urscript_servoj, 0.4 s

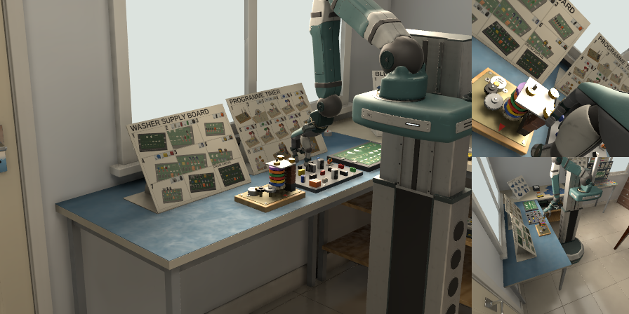R joints 101 53 135 -46 0, -2 -387 919, 0 0 -100, -19 -98 0, 19, tips 15 21 124, 15 66 124, 6 43 74. Torso joints 827. Base. Camera 1663 1006 1625, -67 -68 -31, -71 70 -1
servoj([1.7619, 0.9331, 2.3591, -0.7968, 0.0032])
rq_move(204)
set_thumb([0.015, 0.021, 0.124])
set_index([0.015, 0.066, 0.124])
set_middle([0.006, 0.043, 0.074])
set_torso([0.827])
set_base([0.000, 0.000, 0.0000])

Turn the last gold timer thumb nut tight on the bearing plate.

servoj([1.7237, 0.9315, 2.3065, -0.7399, -0.0003])
rq_move(199)
set_index([0.016, 0.072, 0.126])
set_base([0.001, 0.000, 0.0027])
